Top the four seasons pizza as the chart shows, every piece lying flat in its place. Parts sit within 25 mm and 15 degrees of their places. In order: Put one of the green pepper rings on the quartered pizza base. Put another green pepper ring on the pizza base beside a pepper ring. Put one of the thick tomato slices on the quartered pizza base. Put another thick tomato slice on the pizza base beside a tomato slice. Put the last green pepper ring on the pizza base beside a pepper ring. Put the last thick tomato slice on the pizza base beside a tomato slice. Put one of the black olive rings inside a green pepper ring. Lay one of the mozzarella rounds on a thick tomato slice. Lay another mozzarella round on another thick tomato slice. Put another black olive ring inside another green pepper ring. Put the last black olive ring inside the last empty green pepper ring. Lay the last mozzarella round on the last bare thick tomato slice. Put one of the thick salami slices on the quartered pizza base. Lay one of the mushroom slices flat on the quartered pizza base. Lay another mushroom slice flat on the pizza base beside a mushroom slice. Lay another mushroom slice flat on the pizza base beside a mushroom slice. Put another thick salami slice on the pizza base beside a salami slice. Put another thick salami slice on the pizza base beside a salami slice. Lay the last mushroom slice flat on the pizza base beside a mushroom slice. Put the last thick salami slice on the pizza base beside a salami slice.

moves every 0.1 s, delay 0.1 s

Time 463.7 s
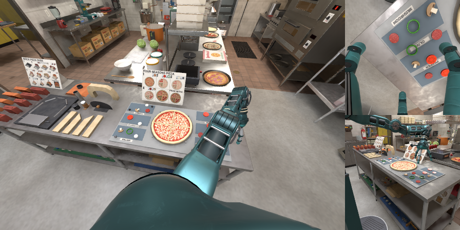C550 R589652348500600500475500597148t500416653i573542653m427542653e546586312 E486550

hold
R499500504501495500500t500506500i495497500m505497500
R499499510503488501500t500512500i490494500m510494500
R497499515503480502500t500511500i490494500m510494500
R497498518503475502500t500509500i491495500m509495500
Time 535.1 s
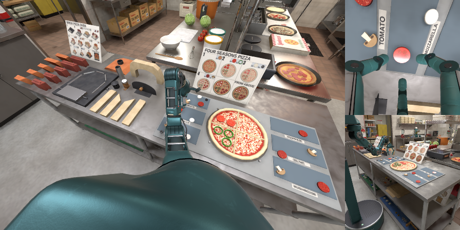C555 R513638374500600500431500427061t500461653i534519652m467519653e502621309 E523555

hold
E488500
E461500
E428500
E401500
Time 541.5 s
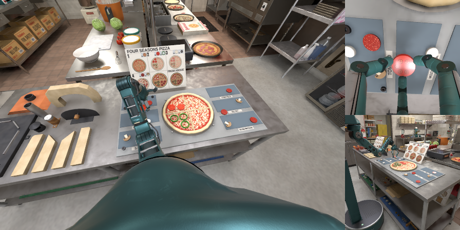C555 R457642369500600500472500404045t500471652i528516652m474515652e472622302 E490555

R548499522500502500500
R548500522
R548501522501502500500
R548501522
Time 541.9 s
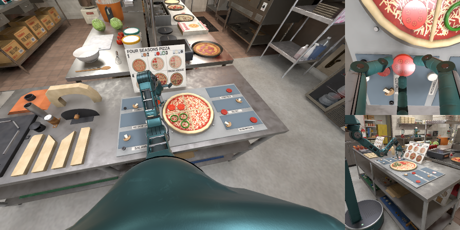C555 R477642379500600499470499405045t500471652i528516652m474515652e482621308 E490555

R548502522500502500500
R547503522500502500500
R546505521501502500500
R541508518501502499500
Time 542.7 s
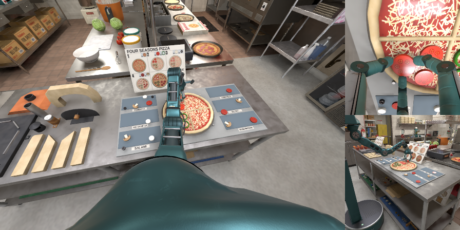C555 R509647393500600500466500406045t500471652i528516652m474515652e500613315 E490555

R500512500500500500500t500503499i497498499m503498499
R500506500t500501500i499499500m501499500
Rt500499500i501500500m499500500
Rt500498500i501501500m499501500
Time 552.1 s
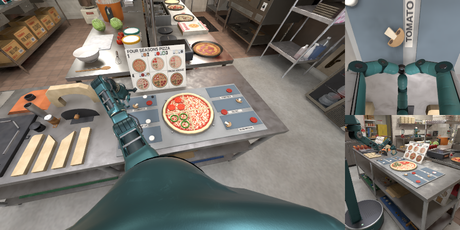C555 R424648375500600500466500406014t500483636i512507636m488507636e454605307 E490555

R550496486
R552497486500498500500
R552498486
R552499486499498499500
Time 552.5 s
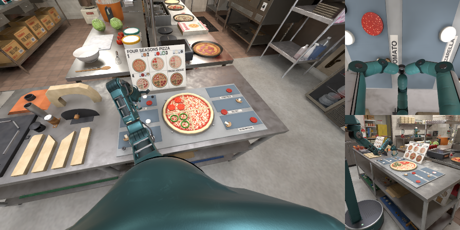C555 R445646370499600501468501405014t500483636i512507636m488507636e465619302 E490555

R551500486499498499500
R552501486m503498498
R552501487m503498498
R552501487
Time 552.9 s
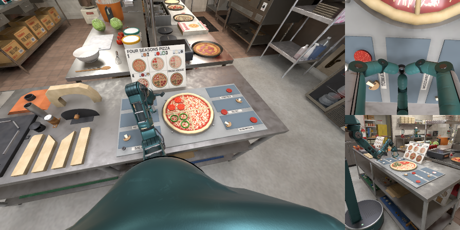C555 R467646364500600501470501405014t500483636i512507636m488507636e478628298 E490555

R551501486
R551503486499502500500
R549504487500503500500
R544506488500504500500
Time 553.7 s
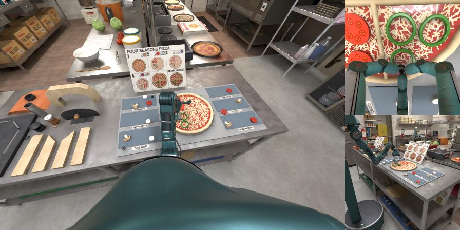C555 R501650354500600500464500407014t500483636i512507636m488507636e496637289 E490555

R502512500i498498499m502498499
R500506500i499499500m501499500
Rt500499500i501500500m499500500
Rt500498500i501501500m499501500
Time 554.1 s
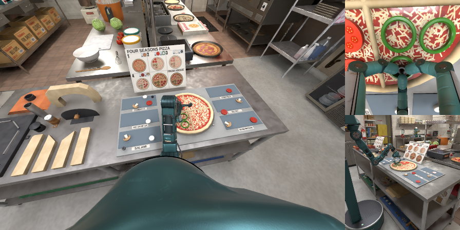C555 R503655354500600500463500407014t500483636i512507637m488507637e497639286 E490555

Rt500497500i502501500m498501500
Rt500499500i503502500m497502500
hold
hold
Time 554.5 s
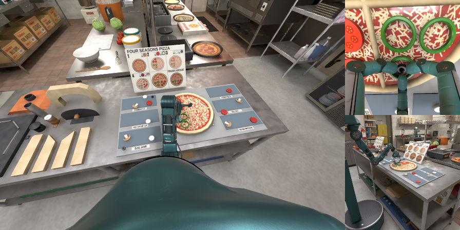C555 R502655354500600500463500407018t500481636i514508636m486508636e497639286 E490555

hold
hold
R500493500
R497485500t500498500i503502500m497502500
R484481499500499500500t500492501i508504500m492504500
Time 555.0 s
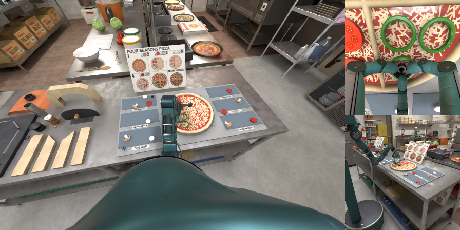C555 R502654354500600500463500407020t500481636i515509636m485509636e497639286 E490555

R469482497t500489501i510506500m490506500
R456488495
R448493495
R444498494
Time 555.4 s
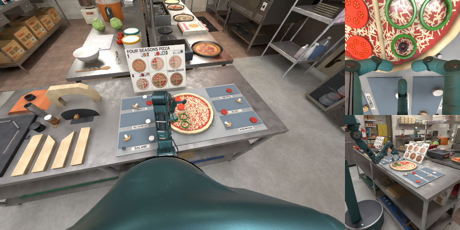C555 R491648353500600501464501407040t500471637i524514636m476514636e491637290 E490555

R446500494499500500500
R453502495499499500500
R462503496
R473505497500499500500
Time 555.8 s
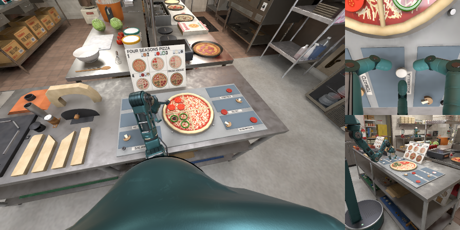C555 R469647351500600500465500406044t500470637i526515636m474515636e480635289 E490555

R484506498
R493504499500499501500
R498502500
hold
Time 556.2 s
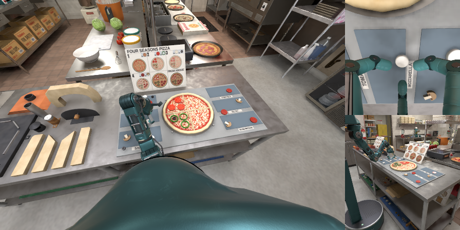C555 R461649350500600500466500406044t500470637i526515636m474515636e477635288 E490555

R500500500
R500501500
R500506500
R500512501
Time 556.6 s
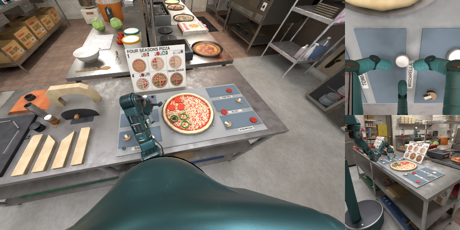C555 R461650350500600500466500406044t500470637i526515636m474515636e477635288 E490555

R500517501
R500519501
R500517500
R499512500
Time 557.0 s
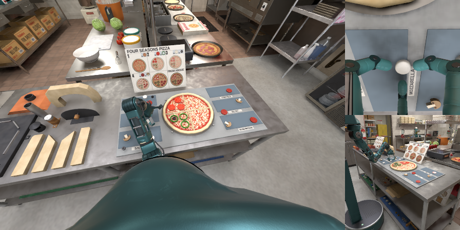C555 R461657350500600500466500406044t500470637i526515636m474515636e478637285 E490555

hold
R500501500
hold
Rt500506500i496497500m504498500
hold
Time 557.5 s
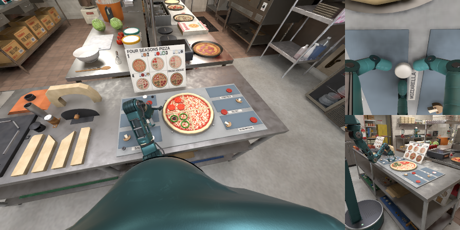C555 R461659350500600500466500406044t500470637i526515636m474515636e479638284 E490555

Rt500505500i496498500m504498500
Rt500503500i496497500m504498500
Rt500503500i496498500m504498500
Rt500503500i496497500m504498500
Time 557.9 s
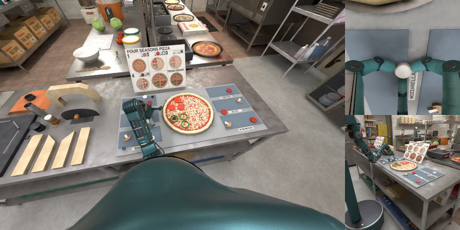C555 R461659350500600500466500406032t500476637i521512637m479512636e479638284 E490555

Rt500503500i496497500m504498500
Rt500499500i499500500m502499500
Rt500500498i498499498m502499498
Rt500501498i497498497m503498497
R500498500t500503499i496497498m504498498
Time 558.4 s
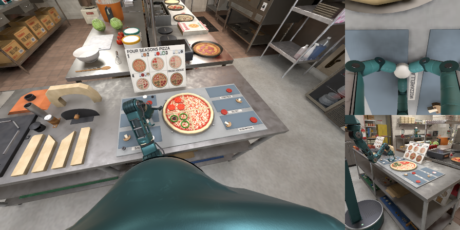C555 R461659350500600500466500406027t500478637i519511637m481511637e479638284 E490555

R500494500
R500489500
R500483500t500502499
R500482500
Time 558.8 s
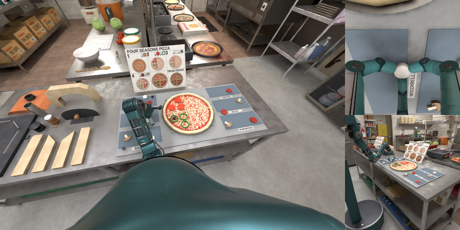C555 R461657350500600500466500406026t500478636i518510637m482511636e478637285 E490555

R500486500
R500491500
hold
hold
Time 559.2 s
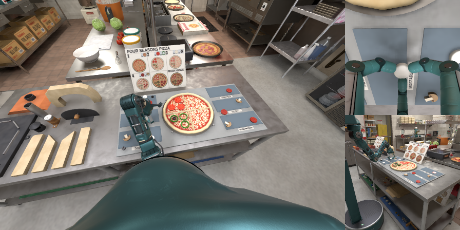C555 R461651350500600500466500406026t500478636i518510637m482511636e477635288 E490555

hold
R505497503
R511493508500501500500
R521492515
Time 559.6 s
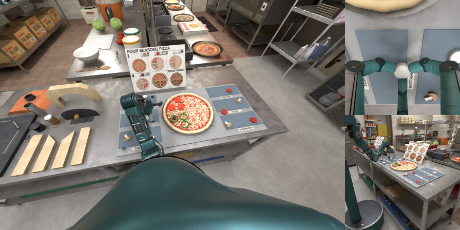C555 R461650350500600500466500406026t500478636i518510637m482511636e477635288 E490555

R531493522500501500500
R539494527
R543496530500499499500
R545499531500498499500
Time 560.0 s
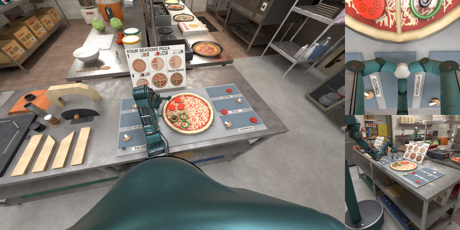C555 R473647359500600500465500406026t500478636i518510637m482511636e482632295 E490555

R544501531501498500500
R540503528501498500500
R534505524
R524511516
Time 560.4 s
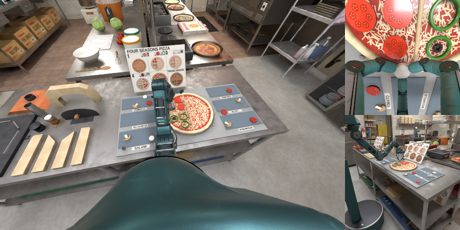C555 R493648373500600499468499405026t500478636i518510637m482511636e491628302 E490555

R514516509
R506516503
R502512501t500501499i497498498m502498498
R500506500t500501500i499499500m501499500
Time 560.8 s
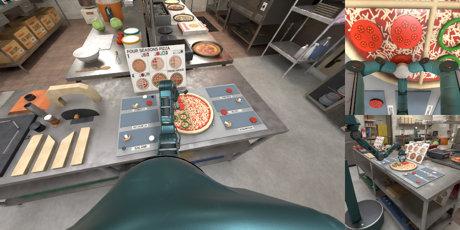C555 R498653376500600500468500405026t500478636i518510637m482511636e495628302 E490555

Rt500499500i501500500m499500500
Rt500498500i501501500m499501500
Rt500498500i502501500m498501500
Rt500497500i502501500m498501500
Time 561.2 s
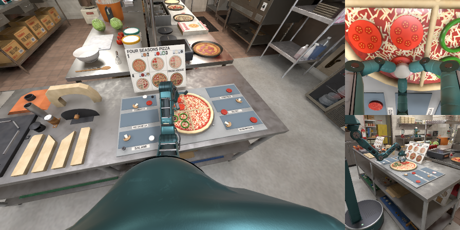C555 R498654376500600500468500405029t500477636i519511637m481511637e495628302 E490555

Rt500499500i503501500m498501500
Rt500499500
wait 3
R500494500
R498487501t500498500i502501500m498501500
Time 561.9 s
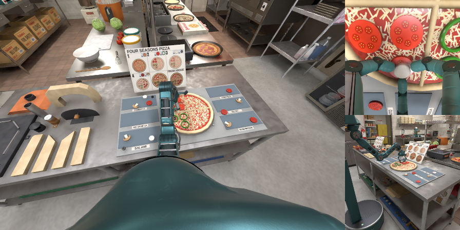C555 R498654376500600500468500405034t500475636i522513637m479512637e495628302 E490555

R490482506500498500500t500495500i504502500m495503500
R479482512500495500500
R467486519500492500500
R459492523500491500500i501501499
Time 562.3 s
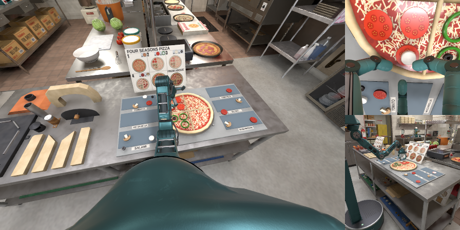C555 R492647380500600500472500404042t500471636i525514637m474515637e493625306 E490555

R455496524500490500500
R455498524500490500500
R455499525500490501500
R455500525501491501500
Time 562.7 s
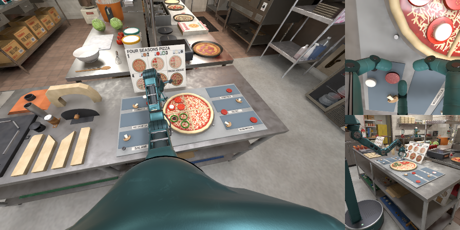C555 R474646390501600499486499401044t500470636i526515636m474515637e485616313 E490555

R456501524501491501500
R458503523501492500500
R464504520501494500500
R471506517501495501500
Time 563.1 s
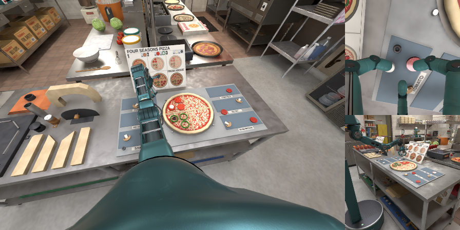C555 R456647400501600499499499400044t500470636i526515636m474515637e476602319 E490555

R480507512501497501500
R489506507501498501500
R495504503
hold
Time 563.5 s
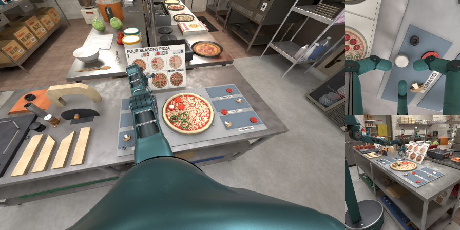C555 R449649404500600499503499400044t500470636i526515636m474515637e471588324 E490555

R500500501
hold
R501501501
R500506500501500500500
R500512500502500500500
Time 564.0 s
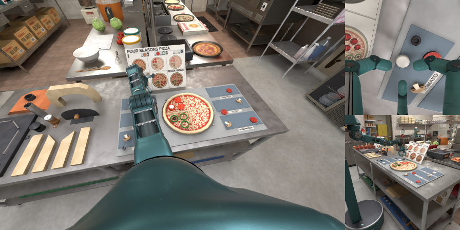C555 R449650404500600500503500400044t500470636i526515636m474515637e471587324 E490555

R499519500502500501500
R499520500503500501500
R499517500
R499512500
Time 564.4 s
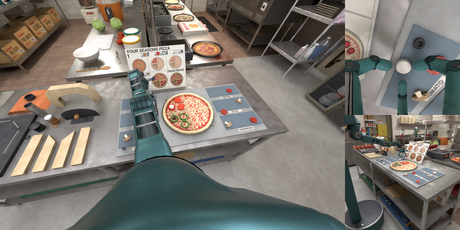C555 R448655404499600502503502400044t500470636i526515636m474515637e471591323 E490555

R500504501501500500500
hold
R500500500
Rt500504500i498499500m503498499
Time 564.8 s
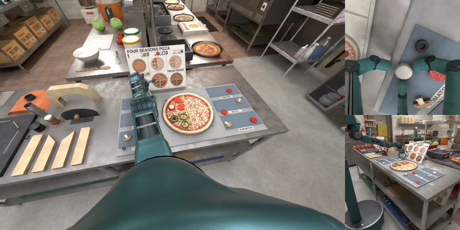C555 R448659404499600504503504400044t500470636i526515636m474515637e471592323 E490555

Rt500506500i496498500m505497499
Rm505497500
Rt500504500i496498500m504498500
Ri496498500m504498500
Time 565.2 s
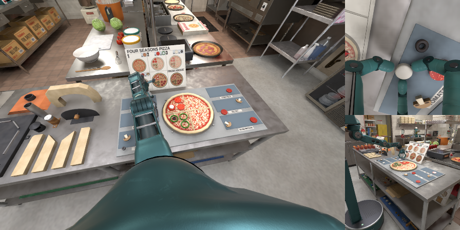C555 R448659404499600504503504400035t500475636i523513636m478513636e471592323 E490555

Rt500502500i496498500m504498500
Rt500503500i496498500m504498500
Rt500503500i500500501m501500500
Rt500499500i499500500
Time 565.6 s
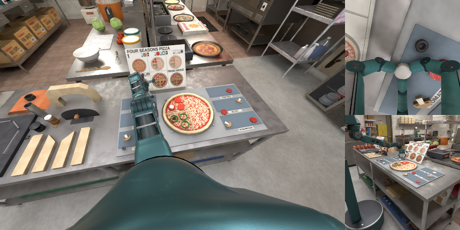C555 R448659404499600504503504400027t500479637i519511637m481511637e471591323 E490555

Rt500500499i497498498m503498498
R500500500t500501498i495497497m505497497
R500496500
R500491500t500502499m504498498
R500486500498500500500
R500482500
